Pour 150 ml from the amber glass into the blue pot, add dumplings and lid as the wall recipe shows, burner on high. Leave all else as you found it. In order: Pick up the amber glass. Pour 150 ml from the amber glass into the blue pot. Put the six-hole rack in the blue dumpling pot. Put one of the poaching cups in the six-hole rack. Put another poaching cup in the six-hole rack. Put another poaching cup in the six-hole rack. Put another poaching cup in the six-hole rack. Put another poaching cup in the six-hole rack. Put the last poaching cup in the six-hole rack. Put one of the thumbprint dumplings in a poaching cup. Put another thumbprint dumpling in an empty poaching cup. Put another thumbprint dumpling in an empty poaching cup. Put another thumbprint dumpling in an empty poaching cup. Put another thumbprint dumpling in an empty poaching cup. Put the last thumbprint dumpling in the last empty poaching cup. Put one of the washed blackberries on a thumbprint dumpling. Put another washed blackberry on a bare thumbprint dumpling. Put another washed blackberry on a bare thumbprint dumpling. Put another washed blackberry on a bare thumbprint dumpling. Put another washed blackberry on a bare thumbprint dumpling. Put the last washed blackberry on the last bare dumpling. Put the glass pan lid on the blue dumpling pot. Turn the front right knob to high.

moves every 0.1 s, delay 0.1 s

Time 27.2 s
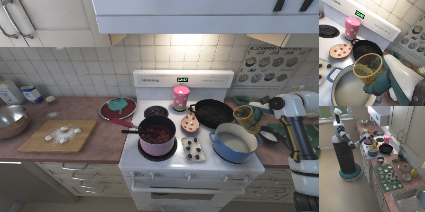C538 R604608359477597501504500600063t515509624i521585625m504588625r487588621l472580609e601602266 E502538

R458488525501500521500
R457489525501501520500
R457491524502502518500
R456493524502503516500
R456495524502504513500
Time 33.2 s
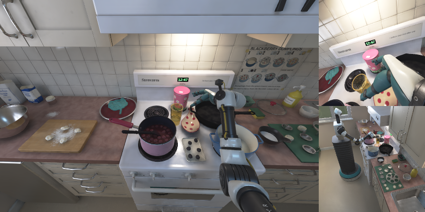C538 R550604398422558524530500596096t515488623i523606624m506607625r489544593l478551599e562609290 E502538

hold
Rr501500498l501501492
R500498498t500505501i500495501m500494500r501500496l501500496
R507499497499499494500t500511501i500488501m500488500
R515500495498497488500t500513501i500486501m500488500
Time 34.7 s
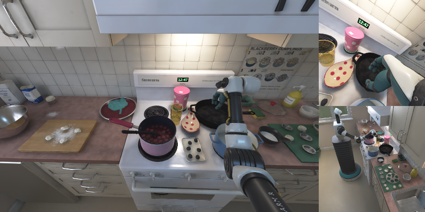C538 R583610390488599502507499600034t515524624i523572625m506573625r490540566l479539559e565598297 E502538

R509500496499498491500t500497501i500501500m500501501
R502498498500499496500
hold
hold
hold
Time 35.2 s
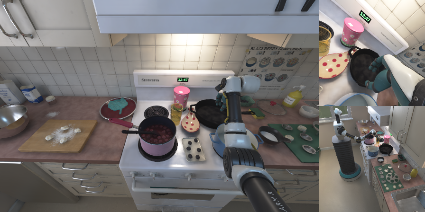C538 R587610389500600500504500600036t515522625i523572625m506573626r490540566l479539559e565597298 E502538

B500499500
B500497500
B500493500
B499489500
B499485500
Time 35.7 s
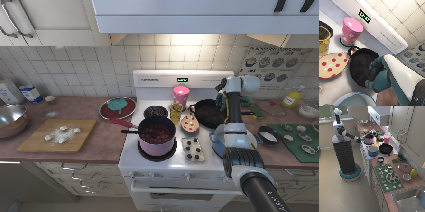C538 R588610389500600500504500600036t515522625i523572625m506573626r490540566l479539559e565597297 E502538

B499482500
B499479500
B499475500
B499471500
B499469500
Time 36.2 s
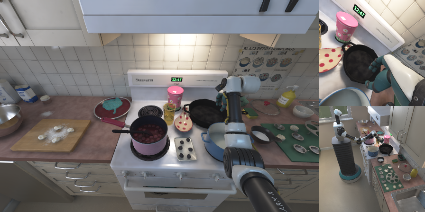C538 R588610389500600500504500600036t515522625i523572625m506573626r490540566l479539559e566597298 E502538

B499466500
B499463500
B498459500
B498457500
B498455500
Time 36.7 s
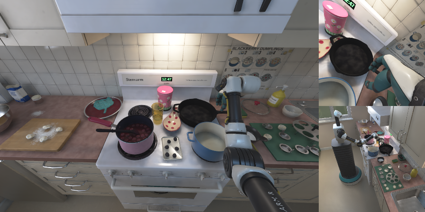C538 R588610389500600500504500600036t515522625i523572625m506573626r490540566l479539559e566597297 E502538

B498453500
B498452501
B498449501
B498448500
B498448500
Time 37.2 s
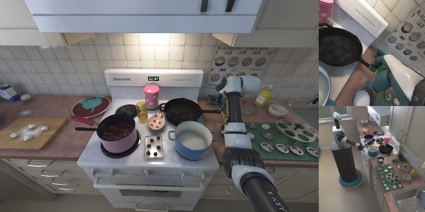C538 R588610389500600500504500600036t515522625i523572625m506573626r490540566l479539559e565597298 E502538

B498446500
B498445500
B498444500
B497445500
B497445500
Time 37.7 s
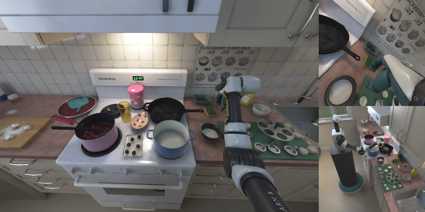C538 R587610389500600500504500600036t515522625i523572625m506573626r490540566l479539559e562597298 E502538

B498446500
B498447500
B498446500
B498447500
B498449500
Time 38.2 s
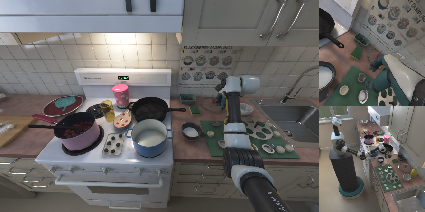C538 R587610389500600500504500600036t515522625i523572625m506573626r490540566l479539559e562597298 E502538

R500498498 B498451501
B498451501
B498455500
B498457500
B498458500
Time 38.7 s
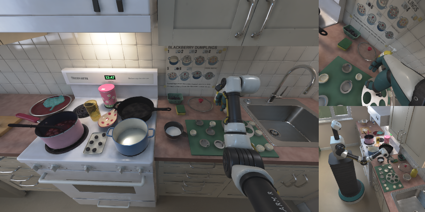C538 R587610389500600500504500600036t515522625i523572625m506573626r490540566l479539559e564597298 E502538

B499462500
B499465500
B499467500
B499470500
B499474500
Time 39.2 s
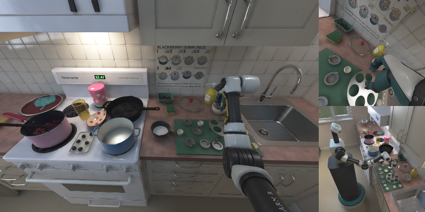C538 R587610389500600500504500600036t515522625i523572625m506573626r490540566l479539559e562597298 E502538

B499476500
B499480500
B499484500
B499488500
B499491500
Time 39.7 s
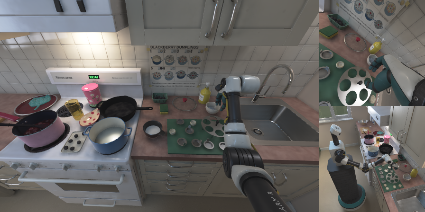C538 R587610389500600500504500600036t515522625i523572625m506573626r490540566l479539559e563597298 E502538

B500495500
hold
hold
hold
hold
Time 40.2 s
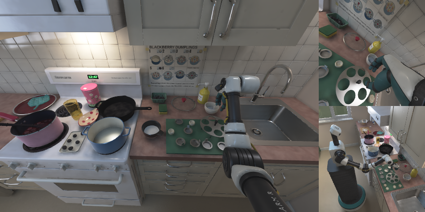C538 R587610389500600500504500600036t515522625i523572625m506573626r490540566l479539559e564597297 E502538

hold
R503511498
R505525498
R506540498
R506546498
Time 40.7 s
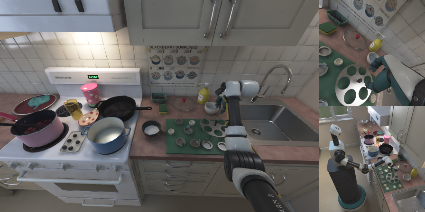C538 R589616388500600500504500600036t515522625i523572625m506573626r490540566l479539559e565599296 E502538

R503545498
R501537498
R499528499
R498520499
R498510499
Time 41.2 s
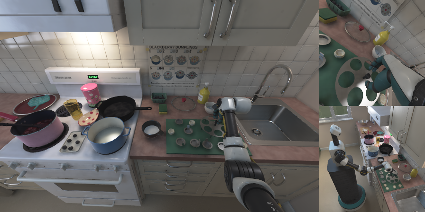C538 R591638388500600500504500600036t515522625i523572625m506573626r490540566l479539559e565606291 E502538

R499503498
hold
Rt500506500i500496500m500494500
hold
Rt500506500i500496500m500494500
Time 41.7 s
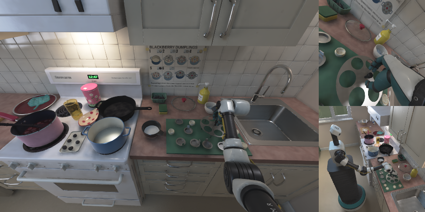C538 R590640388500600500504500600034t515523625i523571625m506571626r490540566l479539559e565607290 E502538

Rt500505500i500496500m500494500
R499498499500499500500t500505500i500496500m500494500
Rt500505499i500496500m500494499
Rt500505499i500495500m500494499
Rt499500500i500496500m500494500
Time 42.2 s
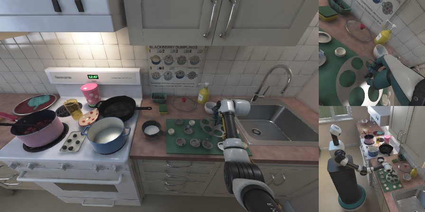C538 R591640388500600500503500600015t515532624i523564625m506560625r490540566l479539559e565607290 E502538

Ri500495500m501500500
Rt500499500i500495500m500501500
Ri500495500
Rt500505499i500499499m500496499r500500499
Rt501511497i499497498m500494498r500500497l500500498
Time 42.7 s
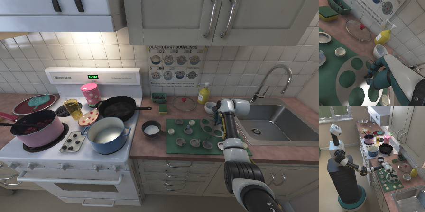C538 R591640388500600500503500600013t515531625i524559626m506559626r490540566l479539559e565607290 E502538

Rt501510497l501500497
Rt501510497r500500497
Ri499496499m499495498r500500497l501501498
Rr500500497l500500498
Rr500500497l500500498
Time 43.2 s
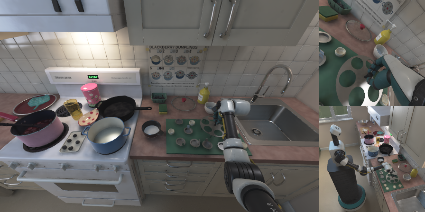C538 R591640388500600500503500600011t515533624i524559625m506557625r490540562l479540556e565607290 E502538

Rr500500497l500500498
hold
R499491499r500501498l500501498
R499479499
R499464500
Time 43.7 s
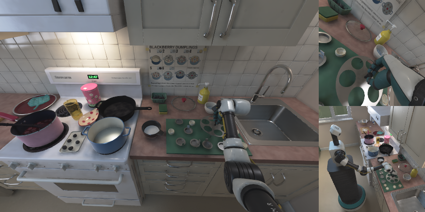C538 R590639388500600500503500600010t515533624i523559625m506557625r491540558l479540553e565607290 E502538

R498452499t501511497i499494498m500495498r499501498l500501498
R496446498t501513496i499493497m500494497
R491445498r499501499
R479455498r500502499
R462471497500501500500
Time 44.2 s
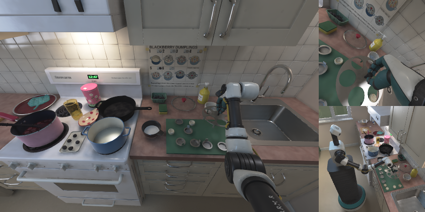C538 R588615388500600500503500600010t515533624i524559625m506556625r490542556l478542551e566601295 E502538

R450487496
R446495495
R451497496500500499500
R461498496
R475497497
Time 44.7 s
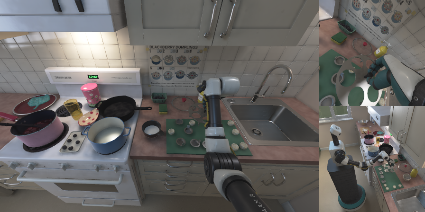C538 R565610387500600500504500600010t515533624i524559625m506556625r490543556l478542551e550603297 E502538

R489498498
hold
hold
hold
B500501501
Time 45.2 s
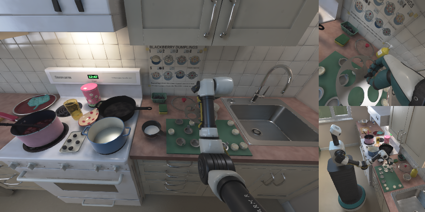C538 R561610386500600500504500600010t515533624i524559625m506556625r490543556l478542551e545603297 E502538

B498505508
B495514520
B492524534
B489533547
B486540557
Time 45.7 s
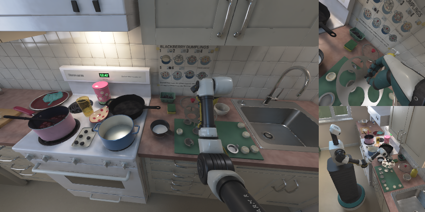C539 R559611386500600500504500600010t515533624i524559625m506556625r490543556l478542551e541603296 E502538

B484546565
Rt500513496i499494498 B483549570
B482550571
B482548569
B483546566
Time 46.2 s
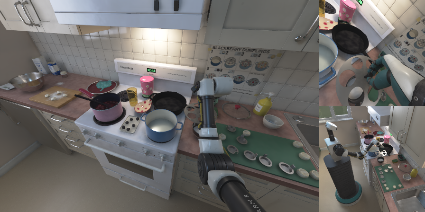C539 R561610386500600500504500600009t515533624i524559625m506557625r490543556l478542551e550603295 E502538

B486540558
B488534549
B491526537
B495515522
hold
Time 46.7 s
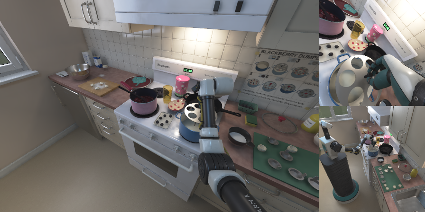C538 R562610386501600500504500600009t515534624i524559625m506557625r490543556l478542551e549603297 E502538

hold
hold
hold
hold
hold
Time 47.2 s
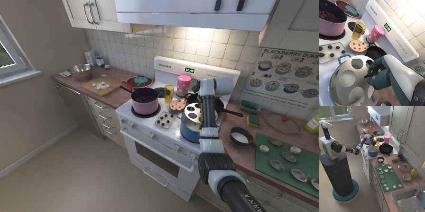C538 R561611386500600500504500600009t515534624i524559625m506557625r490543556l478542551e544603296 E502538

hold
hold
hold
R500509499
R498520498
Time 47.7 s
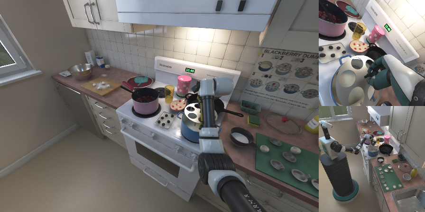C538 R561610386500600500504500600009t515534624i524559625m506557625r490543556l478542551e545603297 E502538

R498530498
R498531499
R499528499
R499523498
R499520499
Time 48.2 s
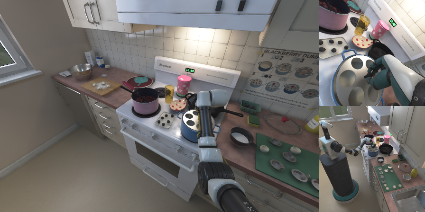C538 R560625386500600500504500600009t515534624i524559625m506557625r490543556l478542551e545610292 E502538

R499520499
R499519499
R499518498t500510497i499495499m500495498
R499510499t500503499i500498499m500498499
Rt500499500i500501500m500501500
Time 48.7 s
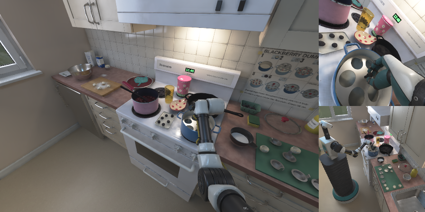C538 R560637386500600500504500600010t515533624i524559625m506557625r490543556l478542551e545613288 E502538

Rt500497500i500503500m500503500
Rt500496500i500505500m500505500
Rt500489500i500511500m500515500r500498504l500499504
Rt500492500i500509500m500512500l500499503
Rr500498507l501498505
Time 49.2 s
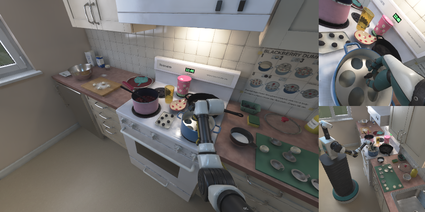C538 R561637386500600500504500600022t515527624i524565625m506564625r490542557l478541551e545613288 E502538

Rl500500503
Rr500500504l500500503
Rr500500502l500500503
Rr500500502l500500502
Rr500500502
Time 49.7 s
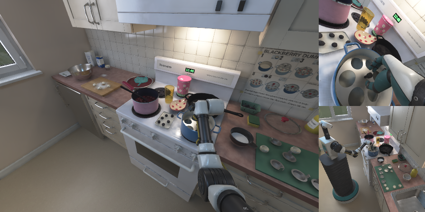C538 R561637386500600500504500600034t514522624i524571625m506572625r490541564l478540558e545613288 E502538

Rl501500501
hold
hold
R499483499l500499501
R499467498
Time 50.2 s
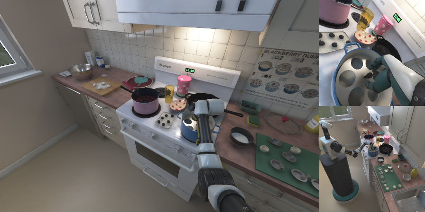C538 R561637386500600500504500600034t514522624i524571625m506572625r490541566l479540559e545613288 E502538

R498459499
R498464499
R499477499
R499491499
R499497499
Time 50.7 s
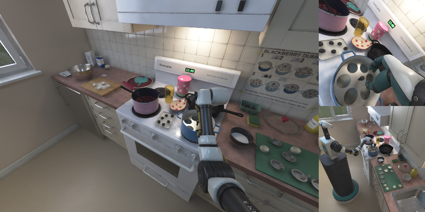C538 R561622386500600500504500600034t514522624i524571625m506572625r490541566l479539560e545609293 E502538

hold
hold
Rt501499501i500502501m500499500
Rt500492502i498510502m500492496
Rt500480502i496521502m499478479
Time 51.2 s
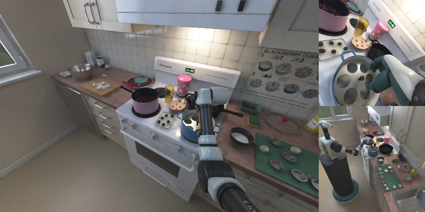C538 R560622386500600500504500600035t515522624i524572625m506571625r490541566l479539560e545608293 E502538

Rt500472499i495525499m500473459
Rt500475497i494523497m501482460
Ri495514497
Rm500500489
Rt501498499
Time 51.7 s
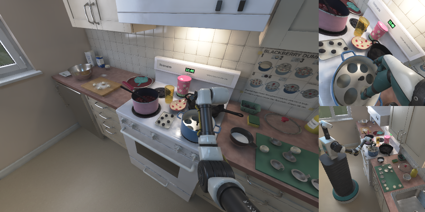C538 R560622386500600500504500600069t515490624i517604624m506543579r490541566l479539560e545609293 E502538

Rm500501497
R504498495501500499500t500511501i499489501
R514498487503499500500t500517501i500488501
R527498478505498500500t500516501i500487500
R537499470507498500500t500513500i500489500
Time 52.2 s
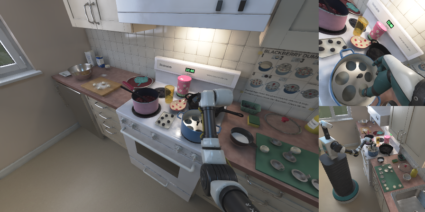C538 R565622383501600503503497600052t515502624i515593626m506544574r490541566l479539560e547611291 E502538

R542499466507497500500t500514500i500488500
R543498465507497500500t500514500i500488500
R538498469507497500500t500511500i500488500
R530498475505497501500t500509500i500488500
R518498484503498501500t500508500i500488500
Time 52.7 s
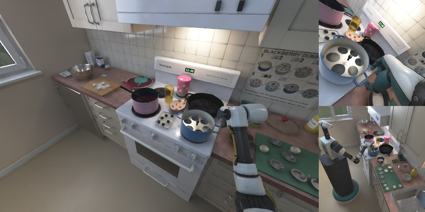C538 R585622368501599516498484599024t515520624i515574626m506544574r490541566l479539560e571620273 E502538

R507498493t500508500i500494500
Rt500503500i500496500
Rt500499500
Rt500503499i500493499m500500499r500500499l500500499
Rt500500499i500499500m501500500r500499500
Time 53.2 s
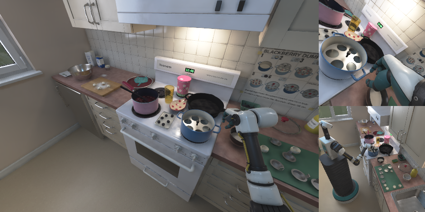C538 R589622365500598517497483598013t515527624i515565626m506544574r490541566l479539560e580620266 E502538

Rt500506499i500495499m500500499r500500499
R500498499t500501500i500502500m500500501r500500501
R500498499t500500501l500500501
hold
hold
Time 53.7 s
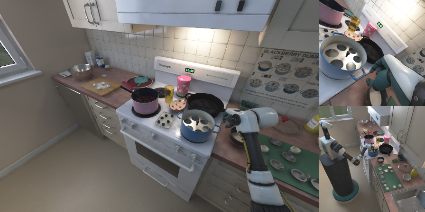C538 R589622365500598517497483598009t515530624i516563625m506544575r490540566l478539560e580620266 E502538

hold
B498496495
B495488485
B491480475
R504498496501500500500 B487473466
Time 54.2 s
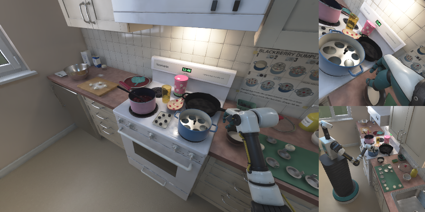C539 R590622365500599517497483598010t515529624i516564625m506544575r490540567l478539560e582620265 E502538

B485469461
R501499498 B483466457
B483466457
B484468458
B487472463
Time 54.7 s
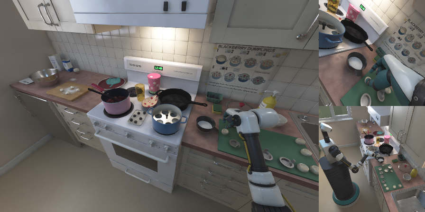C538 R589622365500598518497482598010t515529624i516564625m506544575r490540567l478539560e577620268 E502538

B490478472
B493485481
B497493491
hold
hold
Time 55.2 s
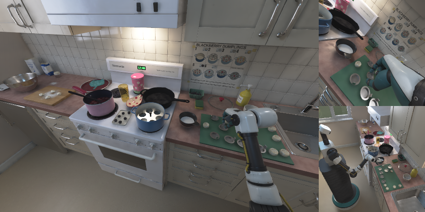C538 R588622366500598518497482598010t515529624i516564625m506544575r490540567l478539560e578620267 E502538

hold
hold
hold
hold
hold
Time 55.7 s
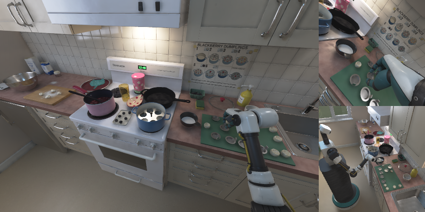C538 R589622365500598518497482598010t515529624i516564625m506544575r490540567l478539560e580620266 E502538

hold
R497511500
R497525501
R497540501
R498547501500500500500
